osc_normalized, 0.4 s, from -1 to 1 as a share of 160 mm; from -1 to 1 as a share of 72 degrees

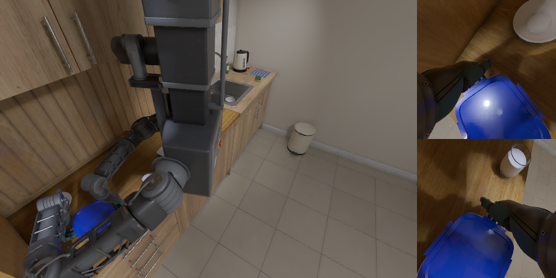R 422 164 977, 33 44 -83, -51 -66 -55, 0, tips 65 95 80, 23 82 105, 5 85 111, -13 80 106. L 501 246 974, -35 -40 -84, -57 -62 54, 0, tips 64 -96 80, 23 -82 105, 5 -85 111, -13 -80 106. Base. Camera -154 534 1857, 14 -74 -66, -98 -18 0

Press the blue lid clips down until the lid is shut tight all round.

[-0.092, -0.112, 0.063, 0.000, 0.000, 0.000, 1.00, 0.000, 0.000, 0.000, 0.000, 0.011, -0.006, 0.000, 0.000, 0.000, 0.000, 0.013, 0.001, 0.085, 0.093, 0.060, 0.012, -0.010, -0.002, 1.00, 0.000, 0.000, 0.000, -0.006, 0.000, 0.001, 0.000, -0.005, 0.000, 0.000, 0.007, 0.001, 0.000, 0.000, 0.000]
